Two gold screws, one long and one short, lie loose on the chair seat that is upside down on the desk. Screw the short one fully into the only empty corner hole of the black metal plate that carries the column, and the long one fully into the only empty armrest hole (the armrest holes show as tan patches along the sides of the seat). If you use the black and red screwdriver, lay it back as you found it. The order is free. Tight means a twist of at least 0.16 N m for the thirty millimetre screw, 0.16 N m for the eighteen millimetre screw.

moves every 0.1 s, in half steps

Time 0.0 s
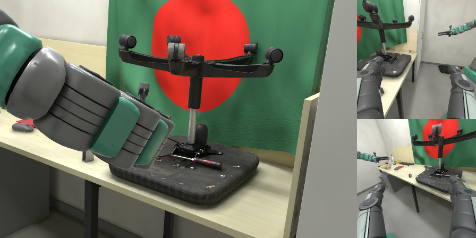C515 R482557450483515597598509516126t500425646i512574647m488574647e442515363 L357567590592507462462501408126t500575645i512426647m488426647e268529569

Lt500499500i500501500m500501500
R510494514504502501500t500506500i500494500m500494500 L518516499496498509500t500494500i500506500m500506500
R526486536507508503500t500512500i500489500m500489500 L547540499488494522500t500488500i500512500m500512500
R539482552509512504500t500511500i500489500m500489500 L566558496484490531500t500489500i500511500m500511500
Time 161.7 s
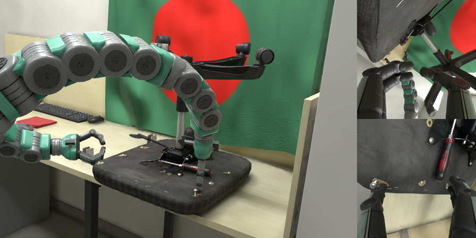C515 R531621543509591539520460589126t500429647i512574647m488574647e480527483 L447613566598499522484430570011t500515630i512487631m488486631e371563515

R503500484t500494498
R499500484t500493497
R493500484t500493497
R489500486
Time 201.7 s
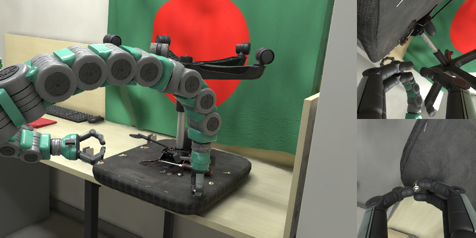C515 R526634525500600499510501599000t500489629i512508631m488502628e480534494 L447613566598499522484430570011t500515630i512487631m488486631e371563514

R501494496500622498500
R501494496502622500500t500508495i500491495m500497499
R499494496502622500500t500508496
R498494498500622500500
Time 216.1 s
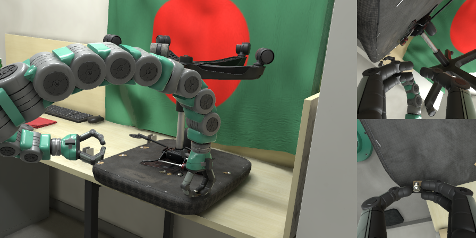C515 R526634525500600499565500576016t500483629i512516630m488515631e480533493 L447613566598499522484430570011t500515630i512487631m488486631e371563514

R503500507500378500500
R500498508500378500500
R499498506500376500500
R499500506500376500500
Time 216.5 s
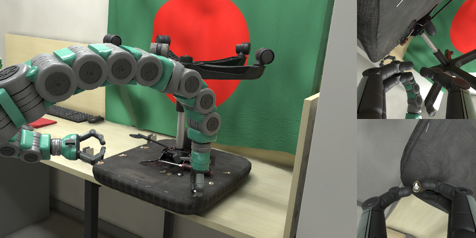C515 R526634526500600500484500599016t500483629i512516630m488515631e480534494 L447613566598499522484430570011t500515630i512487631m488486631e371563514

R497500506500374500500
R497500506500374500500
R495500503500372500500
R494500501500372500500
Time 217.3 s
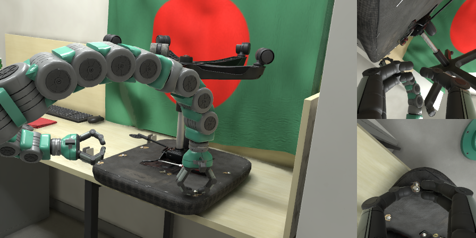C515 R525634527500600500403500476016t500483629i512516630m488515631e480533495 L447613566598499522484430570011t500515630i512487631m488486631e371563514

R498502500500494500500
hold
R500498500t500502500i500498500m500498500
R500496500t500505500i500495500m500495500
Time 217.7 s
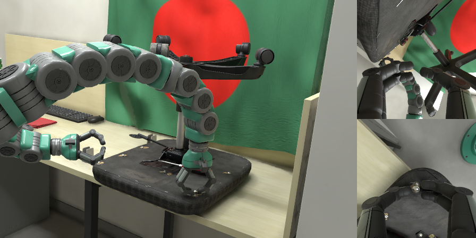C515 R524634527501600500404501473015t500484629i512516630m488515631e480533495 L447613566598499522484430570011t500515630i512487631m488486631e371563514

R500492502500508500500m500495500
R502492500500546500500t500499500i500495500m500495500
R504496501502588500500i500495500m500495500
R506500499502616500500i500501500m500495500
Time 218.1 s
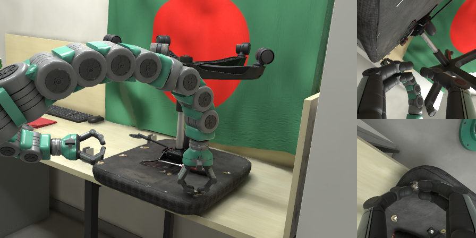C515 R525633527500600500400500504008t500485630i512510631m488509631e480532494 L447613566598499522484430570011t500515630i512487631m488486631e371563514

R508500500500624500500m500495500
R506500499500628500500t500504498i500497498m500498498
R507500497500626500500t500509496i500492497m500496497
R505498495500628500500t500512493i500489495m500494495
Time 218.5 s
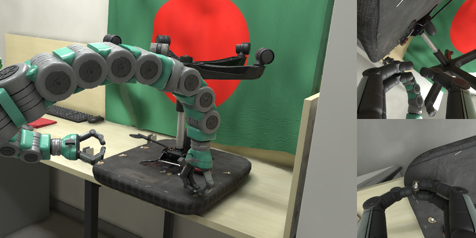C515 R526633527500600500431500572005t500486629i512511630m488505630e480533494 L447613566598499522484430570011t500515630i512487631m488486631e371563514

R505500495500628500500t500509495
R503502494500626500500t500507497i500489495m500496498
R501504494500622500500t500505498i500493498m500499500
R499504494500620500500i500494499
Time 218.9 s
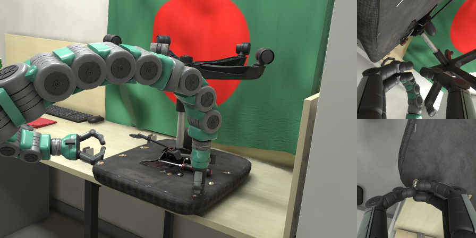C515 R526632526500600500523500597000t500490627i512508629m488501627e480533494 L447613566598499522484430570011t500515630i512487631m488486631e371563514

R499504494500622500500
R497506493500622500500
R495506495500622500500t500504498i500495499m500501501
R495506495500620500500
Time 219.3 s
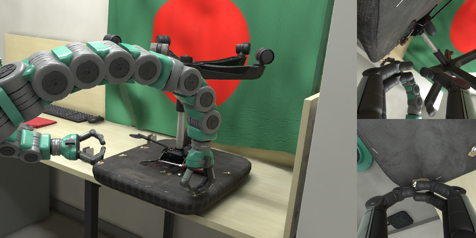C515 R526632525500600500589500546000t500490627i512507629m488501627e480532493 L447613566598499522484430570011t500515630i512487631m488486631e371563514

R494506497500622500500t500502499i500497499m500502501
R494506497500622500500t500501500i500498500m500503501
R494506499500620500500
R494506501500620500500
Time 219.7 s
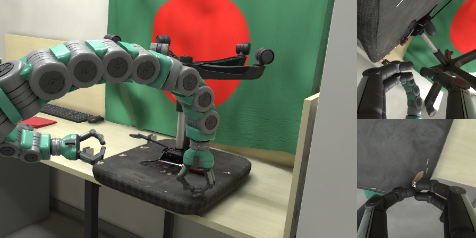C515 R525632524501600500593500463000t500490628i512507629m488504629e479532492 L447613566598499522484430570011t500515630i512487631m488486631e371563514

R493506503500622502500
R495506503500622502500
R495506503500622500500
R497506506500622500500
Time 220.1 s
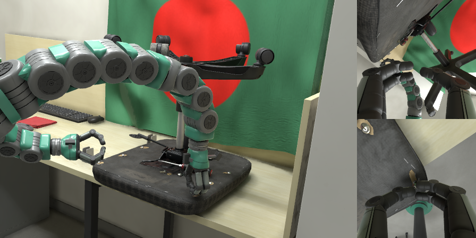C515 R524632525500600500533500406000t500490628i512507629m488504629e478532493 L447613566598499522484430570011t500515630i512487631m488486631e371563514

R499506506500622500500
R499506506500614502500t500501500i500499500
R500506502500572500500t500501500
R500506500500520500500t500499500i500501500
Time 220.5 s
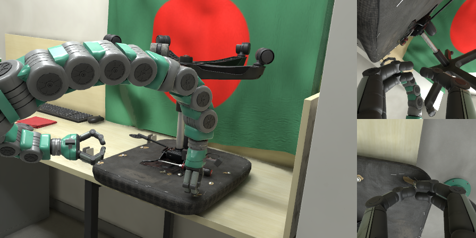C515 R523632526500600500462501408000t500490628i512507629m488504629e477533493 L447613566598499522484430570011t500515630i512487631m488486631e371563514

R501506496500456500500t500498500m500502500
R499506494500408502500t500497500i500503500m500503500
R499506494498382500500t500497500m500504500
R501504494498378500500t500496500i500505500m500504500
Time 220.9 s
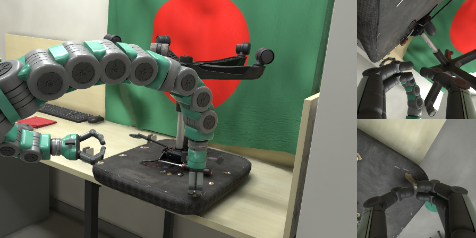C515 R523633525500600500500500400003t500488627i512509629m488506629e478532493 L447613566598499522484430570011t500515630i512487631m488486631e371563514

R503504494500376500500t500496501i500504501
R505502495500378500500
R505502495500380500500t500500501m500504501
R505500497500378500500t500501501i500501501m500504501
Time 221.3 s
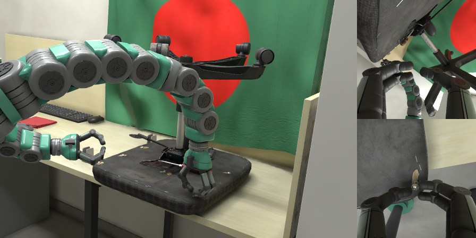C515 R524633524501600500583500444011t500484628i512513629m488510629e479532492 L447613566598499522484430570011t500515630i512487631m488486631e371563514

R504500499500378500500i500501501m500504501
R506500499500380500500
R506502501500380500500
R506500503500378500500m500501501
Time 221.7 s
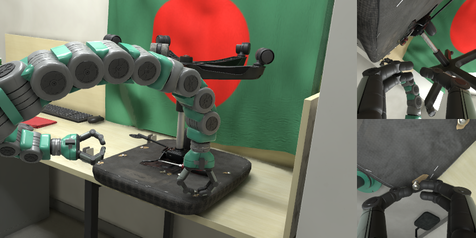C515 R525633524500600500597500525012t500485629i512514630m488514630e480533492 L447613566598499522484430570011t500515630i512487631m488486631e371563514

R505498505500378500500
R505498505500380500500
R503500505500380500500
R501500506500378498500
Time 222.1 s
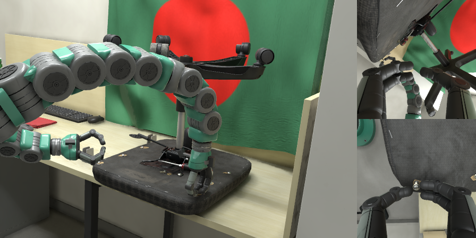C515 R526633525500600500545500590013t500485629i512514630m488514631e480533493 L447613566598499522484430570011t500515630i512487631m488486631e371563514

R501500506500376498500
R501498506500376500500
R499500506500374500500
R497500506500374500500
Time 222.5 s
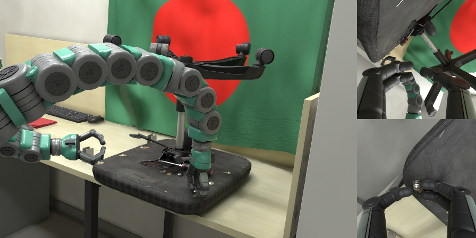C515 R526633526500600500470500595013t500485629i512514630m488514631e480533494 L447613566598499522484430570011t500515630i512487631m488486631e371563514

R495500505500374500500
R495498503500374500500
R494498501500374500500t500504501i500496501m500496500
R494500501500376498500t500505501m500495500
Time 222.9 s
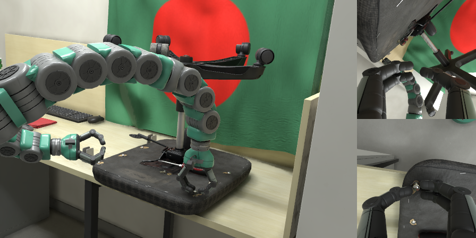C515 R525633527500600500403500526011t500485629i512513631m488514631e480533494 L447613566598499522484430570011t500515630i512487631m488486631e371563514

R494500501500388498500t500502500i500495500m500495500
R496500499500430500500t500499500i500499500m500495500
R498502500500486502500i500499499m500495500
R502502500500550500500t500501499i500498499m500500499
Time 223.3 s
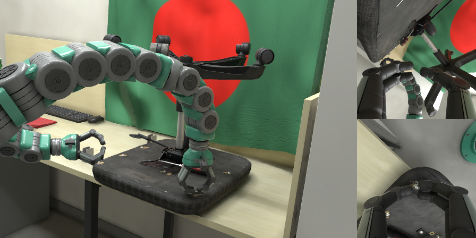C515 R524633527500600500403500476007t500486630i512511631m488507631e480532494 L447613566598499522484430570011t500515630i512487631m488486631e371563514

R504502501500596500500t500506497i500495498m500498498
R506500499500618500500t500510494i500492496m500495496
R506502499500624500500t500511493i500490494m500493495
R507502497500628500500m500494497
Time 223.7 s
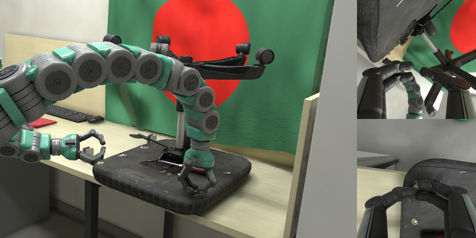C515 R526633527500600500413500549000t500491626i512510630m488503627e480533494 L447613566598499522484430570011t500515630i512487631m488486631e371563514

R505504497500628500500t500505499i500491496m500498499
R505504497500628500500t500503499i500495499m500501501
R505504497500626500500t500501501i500497501m500503503
R503506494500626500500t500500501i500498501m500504503
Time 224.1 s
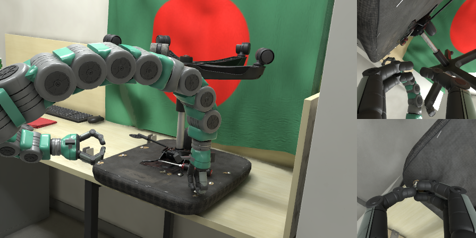C515 R526632526500600500484500599000t500491627i512508629m488503628e480533494 L447613566598499522484430570011t500515630i512487631m488486631e371563514

R501506494500624500500
R499506494500622500500
R499506494500622500500
R497506493500620500500
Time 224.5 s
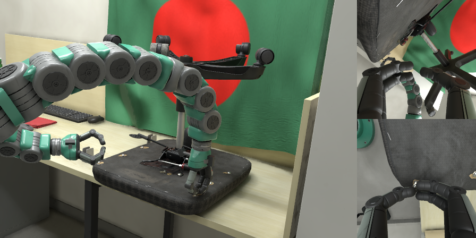C515 R526632525500600500565500576000t500490627i512507629m488505630e480533493 L447613566598499522484430570011t500515630i512487631m488486631e371563514

R497506493500620500500
R497506495500622500500
R495506495500622500500
R494508497500622500500
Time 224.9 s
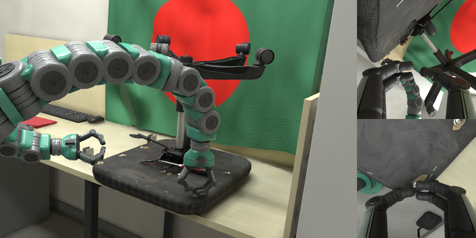C515 R525632524500600500599500511000t500490628i512507629m488505630e479532492 L447613566598499522484430570011t500515630i512487631m488486631e371563514

R494508499500622500500
R494508499500620502500
R494508501500620502500
R496508501500622502500
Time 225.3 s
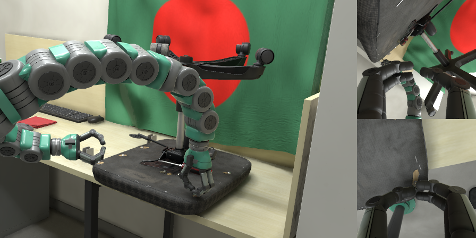C515 R524632525500600501566500425000t500490628i512507629m488505630e478532492 L447613566598499522484430570011t500515630i512487631m488486631e371563514

R495508503500622500500
R497508504500622500500e501500504
R497508504500620502500
R500508502500608502500t500501500i500500501
